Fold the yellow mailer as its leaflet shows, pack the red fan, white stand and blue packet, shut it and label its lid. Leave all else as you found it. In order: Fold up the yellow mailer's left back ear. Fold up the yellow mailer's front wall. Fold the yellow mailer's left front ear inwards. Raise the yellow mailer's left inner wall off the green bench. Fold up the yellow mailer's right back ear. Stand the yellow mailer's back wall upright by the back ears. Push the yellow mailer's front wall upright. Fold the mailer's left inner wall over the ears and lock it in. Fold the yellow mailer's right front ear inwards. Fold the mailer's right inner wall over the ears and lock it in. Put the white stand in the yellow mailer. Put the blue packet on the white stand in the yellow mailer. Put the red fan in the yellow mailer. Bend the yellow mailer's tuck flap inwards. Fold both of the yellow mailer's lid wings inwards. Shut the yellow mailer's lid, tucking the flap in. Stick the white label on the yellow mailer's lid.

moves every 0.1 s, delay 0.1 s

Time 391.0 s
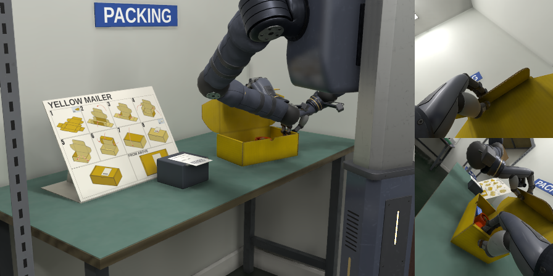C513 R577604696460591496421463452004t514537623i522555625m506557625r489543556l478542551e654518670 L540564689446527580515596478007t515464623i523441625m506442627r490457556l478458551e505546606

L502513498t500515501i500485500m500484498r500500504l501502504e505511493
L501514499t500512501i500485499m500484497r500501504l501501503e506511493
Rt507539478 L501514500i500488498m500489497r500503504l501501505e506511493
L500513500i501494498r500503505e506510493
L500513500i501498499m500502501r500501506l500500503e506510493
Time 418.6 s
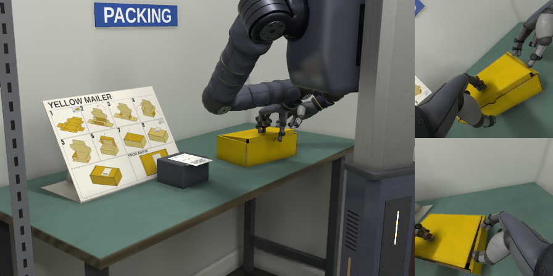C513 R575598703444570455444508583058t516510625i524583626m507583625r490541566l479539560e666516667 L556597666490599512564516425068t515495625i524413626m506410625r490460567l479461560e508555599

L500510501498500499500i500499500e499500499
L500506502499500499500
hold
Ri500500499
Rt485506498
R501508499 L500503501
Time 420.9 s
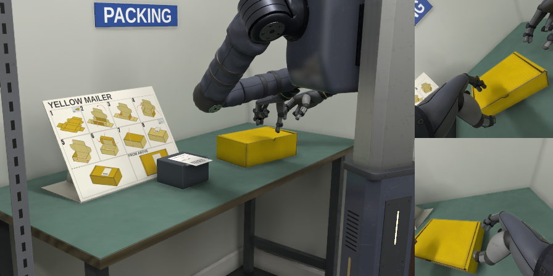C513 R580588707444570455444508583058t514511624i524583626m507583625r490541566l479539560e670508667 L553586658490599512564515425067t515495625i524412626m506412625r490460567l479461560e502553598

hold
hold
hold
Lt500504500i498495500m499510498
Lt500510500i495489500m499531483
Lt500514499i493485498m499538465
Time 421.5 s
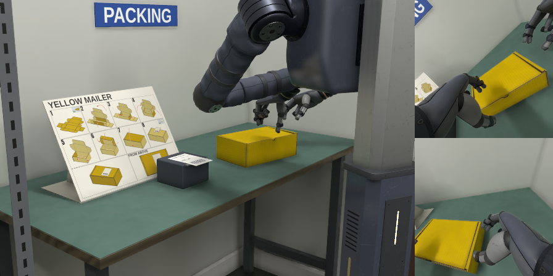C513 R580588707444570455444508583058t514511624i524583626m507583625r490541566l479539560e670508667 L553586658490599512564515425068t515499625i522406626m506428620r490460567l479461560e502553598

Lt501513498i494489497m501529455
Li498494498m500513470
Lt500504499i498497499m501503490
Li499499500m500501496
hold
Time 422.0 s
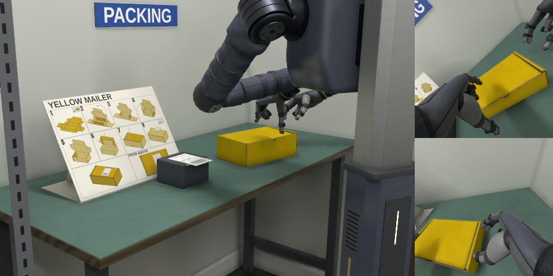C513 R580588707444570455444508583058t514511624i524583626m507583625r490541566l479539560e670508667 L553586658490599512564515425072t515513623i515394623m506456577r490460567l479461560e502553598

Lm500500497
hold
hold
hold
R500500500
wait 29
R498499501503495500500t501506500i500495500m500494500 L495501494502500501500t500489502i500512502
R497499502506490500500t501512500i500488500m500488500 L488503487504500502500t500482502i500518502
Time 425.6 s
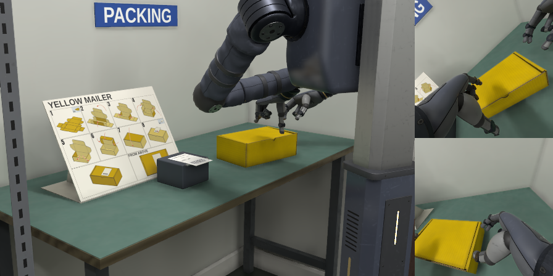C513 R579588707447571455440506580051t515514624i524580626m507580625r490541566l479539560e670508667 L551587657489598514564517425062t515506624i515402625m506456574r490460567l479461560e501553597

R495498503508487499500t500512500i500488500m500488500 L482505480507500504500i500515501
R494497503509486499500t500507500i500496500m500496500 L478505475508500505500t500489500i500511500
R494497503510485499500t501510498i499494498m500494498r500500499l500500499 L476506473509499505500t500489500i500511500e476500478
R495498503510485499500t500501500i500496500m500496500r500499500l500500499 L475506473509499505500t500488500i500511500e476498478
R495498503509485499500t500506499i500495499m500496499 L476506472509500505500t500489500i500512500e477499476
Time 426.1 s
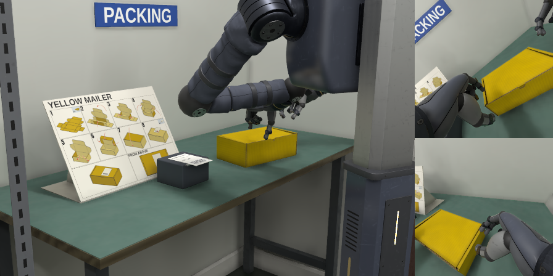C513 R577587708459579455422496563026t516527624i523568625m507568625r490540566l479539559e664510669 L540589645481594527563533429033t515487625i515421626m506456574r490460567l479461560e489554586

R495498502509485499500t502522493i499488497m499490496r500500498l500501498 L476507472509500505500t500491500i500512500
R494497502509485499500t500504499i500498499m500498499r500501500l500500501 L477507472509499505500t500491500i500511500e483505466
R495498503509485499500t501511497i499494499m500493499r500501498l500500499 L478507471509499506500t500490500i499506500e487509458
R495498503509485499500t498487504i501507502m500505503r500500501l500500501 L479507469509500506500t500495499i500506499e489509453
R495498502510485499500t499489503m500505502 L480507469509500505500t502482495i503519494m500500497r500500497l500499498e490507451
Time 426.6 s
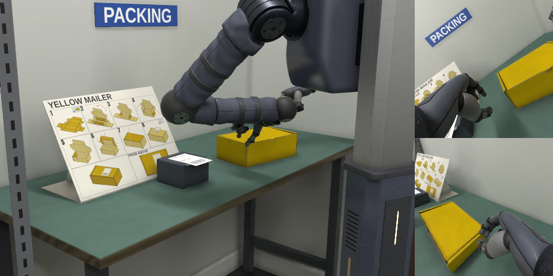C513 R575587710473587459408489537009t516538622i523561624m506561624r490541565l478539558e656510671 L527593630472586543559551437012t515473625i515435626m506457574r490460567l479461560e480557565

R495497502510485499500 L480506469509500505500t500498500i500501500m501500500r501500500l500499500e492504450
R495497502509485499500 L481506469509500505500i499494501m500500501e494501451
R495498503509485499500 L482507468509499505500r500500501l500500501e496498452
R495498502509485499500 L483507467509499505500e498496454
R495498502509485499500 L485506467509500505500e499494456
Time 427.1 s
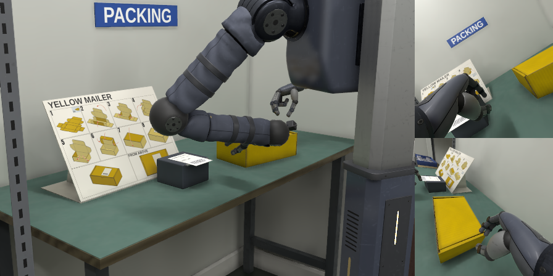C513 R573586712485594470401486507026t515527624i524567625m506567625r490540566l478539559e648510673 L517596613464575556554565447009t515471625i515436625m506456574r490460566l478461560e477557539

R495498502509485499500 L485506467508500505500e499492462
R495498502510485499500 L485506466508499505500e500491466
R495498502510485500500 L485507467509499505500e501491471
R495498502509485499500 L486506468508500505500e502491473
R496499502509485499500 L487506471507500504500e504492473
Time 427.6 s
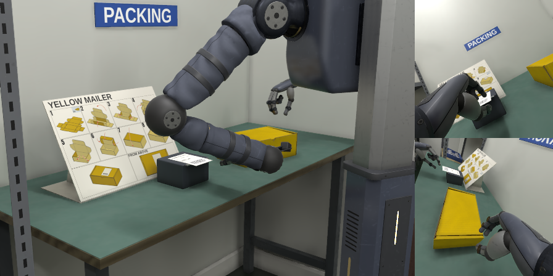C513 R570585713493598484403489476026t515527624i524567625m506567625r490540566l478539559e641509674 L509598595458562566547578458010t515471625i515436625m506456575r490460566l478461560e477552521

R496499502509486499500 L489505477506500503500e505494478
R496498502509486499500 L493503483504500502500e504497487
R496498501507488499500 L497501491502499502500
R497499501506491499500
R499500501503495500500 L500500501500500500500
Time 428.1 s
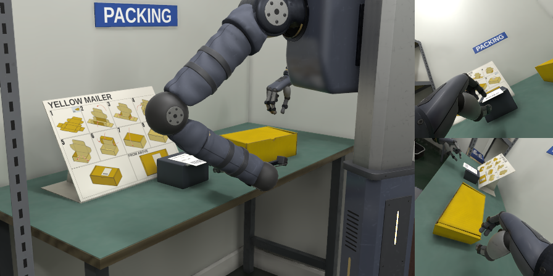C513 R568584715497600498412497452026t515527624i524567625m506567625r490540566l478539559e636508675 L505600588455555570544582464010t515471625i515436625m506456575r490460566l478461560e478550514

R500500500501498500500
L500500500
hold
L499501501
L494503508
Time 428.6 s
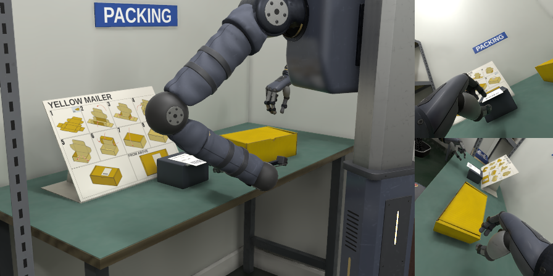C513 R568584715497600499413497451026t515527624i524567625m506567625r490540566l478539559e635508674 L505600588456556570544582463010t515471625i515436625m506456575r490460566l478461560e478550514

L488506516
L486505519
L488503518500501500500
L490501516
L491500513
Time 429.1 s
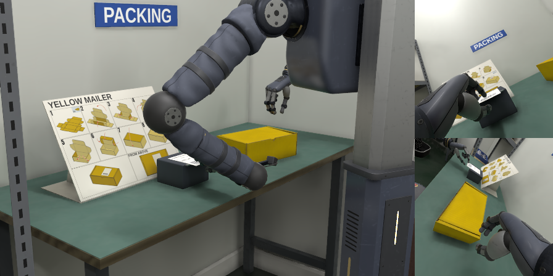C513 R568584715497600498413497451026t515527624i524567625m506567625r490540566l478539559e635508675 L499602597456555571544582463010t515471625i515436625m506456575r490460566l478461560e476550517

L495500508
hold
hold
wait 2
Lt500494500i500502501
Li500503501
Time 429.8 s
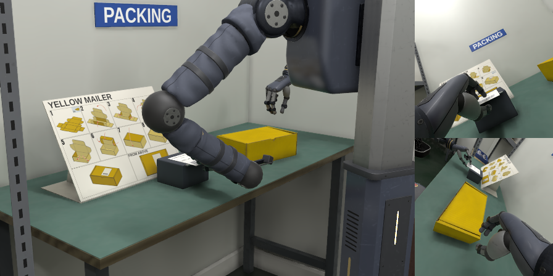C513 R568584715497600498413497451026t515527624i524567625m506567625r490540566l478539559e635508674 L497602599456555571544582463006t515468625i515436626m506456574r490460566l478461560e476550518

Lt500494500i500505500
Lt500495500i500507500
Lt500495500i501506500
Lt500495500i501506500
Lt500494500i501505500
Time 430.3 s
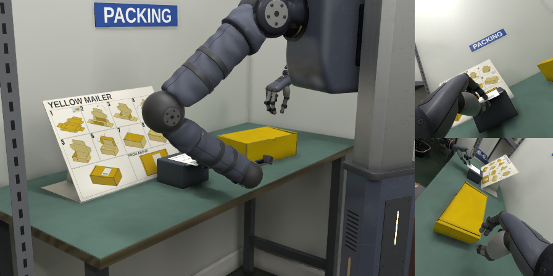C513 R568584715497600498413497451026t515527624i524567625m506567625r490540566l478539559e635508675 L498602599456555571544582463000t515462625i516443627m506457574r490460566l478461560e476550518

Lt501495498i501506498m500500499r500500499l501500499
L499500501t501494497i501508497m500500497r500500497l501500497
hold
Lm500500497r500500497l500500497
Lm500500497r500500497
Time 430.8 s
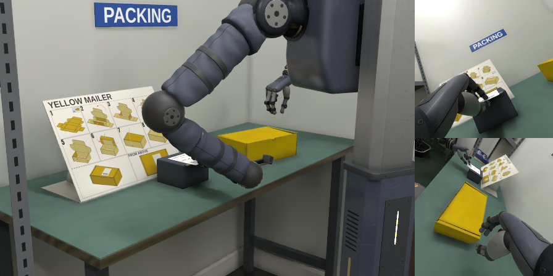C513 R568584715497600498413497451026t515527624i524567625m506567625r490540566l478539559e635508675 L497602599456555571544582463000t515460624i516445626m506456571r490460563l479460557e476550518

Lm500500497r500500497l500500498
Lt500496499m500500497r500499498l500499498
Lm500500497
Lr500499499
L500499500
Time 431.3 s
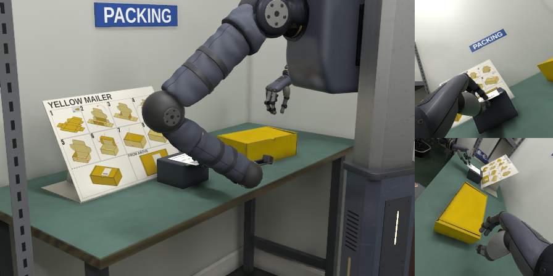C513 R568584715497600498413497451026t515527624i524567625m506567625r490540566l478539559e635508675 L497602599456555571544582463000t515461624i516445626m506456567r490459560l478459554e476550518

L500491499
L501481498
L502472497
L503465495t500496499r500499499e489483497
L503459496t500497499i500502499r500499500
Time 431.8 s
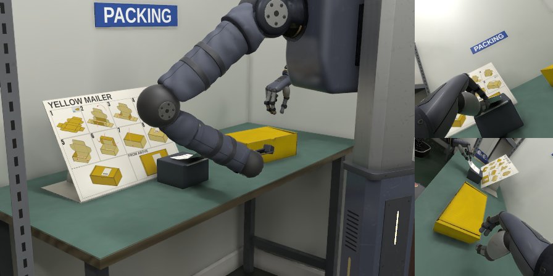C513 R568584715497600498413497451026t515527624i524567625m506567625r490540566l478539559e635508674 L498590598456556570544582463000t515459624i517447625m506456566r490459559l478459554e472544516

L502457497m500500501
L501462497r500500501
L501471498m500500501l500500501
L501484499
hold
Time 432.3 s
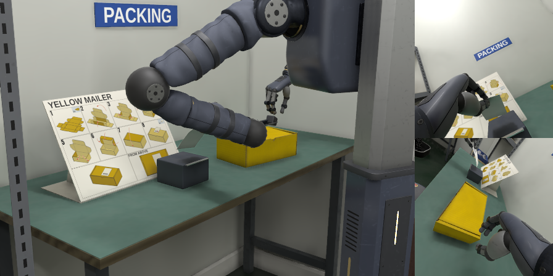C513 R568584715497600498413497451026t515527624i524567625m506567625r490540566l478539559e635508674 L499573596456556570544582463000t515459624i516447625m506456567r490458560l478459555e468536514

hold
hold
hold
L508499512
L516499526500501500500
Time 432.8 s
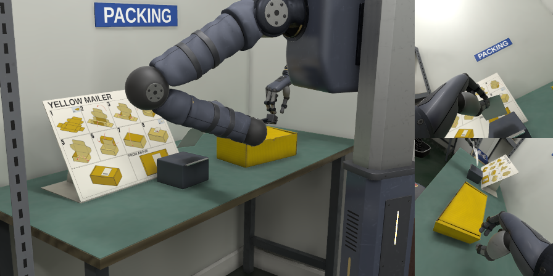C513 R568584715497600499413497451026t515527624i524567625m506567625r490540566l478539559e635508674 L500573598456555571544582463000t515459624i516447625m506456567r490458560l478459555e469538515

L522499536500502500500
L525498541500503500500e515533526
L526498542500503500500e517532530
L526498542500503500500e519530531
L526498542500503500500e521528532
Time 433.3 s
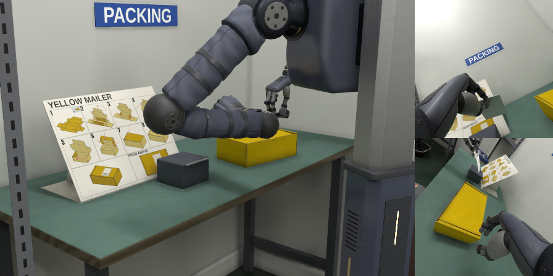C513 R568584715497600499413497451026t515527624i524567625m506567625r490540566l478539559e635508674 L513572620459555572542582461000t515459624i516447625m506456567r490458560l478459555e478556529

L526499542500503500500e521525533
L526499542500503500500i501504499e522522534
L526499542500503500500t501496499e522519535
L526500541500503499500i501505499r500500499l501500499e523516536
L526500541500503499500m500500499e523512535
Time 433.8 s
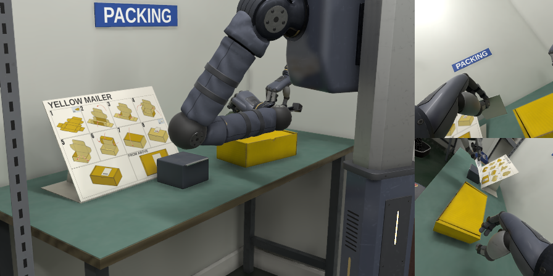C513 R568584715497600499413497451026t515527624i524567625m506567625r490540566l478539559e635508674 L528572644463556574540582459000t515459624i517447625m506456567r490458560l478459555e491568548

L525500542500503500500t500496499e524509535
L525500542500503500500e524507535
L526501541500503500500e524505535
L526501541500503500500t500494498e524502535
L525501542500503500500e525499534
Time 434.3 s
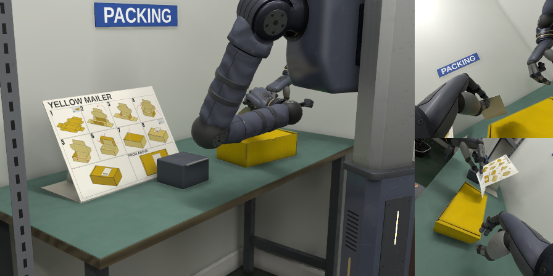C513 R568584715497600498413497451026t515527624i524567625m506567625r490540566l478539559e635508674 L542572667466555576538582457000t515459624i517447626m506456567r490458559l479459554e505571568

L525501541500503500500e525497532
L522501534500503500500e522496527
L516500526e517496520
L508500514500501499500e509497511
hold
